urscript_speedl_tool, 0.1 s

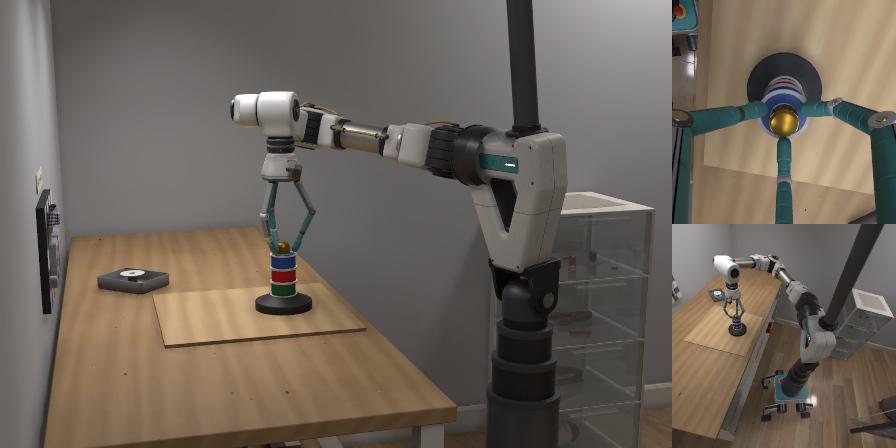R -117 393 1855, 0 100 0, -100 0 5, 37, tips 0 -25 200, 21 13 200, -21 13 199. Base. Camera 538, 0 18 98, 100 1 0

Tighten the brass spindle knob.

speedl(in_tool([0.000, 0.000, 0.000, 0.00, 0.00, 0.00]), a=5)
rq_move(201)
set_thumb([0.000, 0.000, 0.000])
set_index([0.000, 0.000, 0.000])
set_middle([0.000, 0.000, 0.000])
set_base([0.000, 0.000, 0.00])
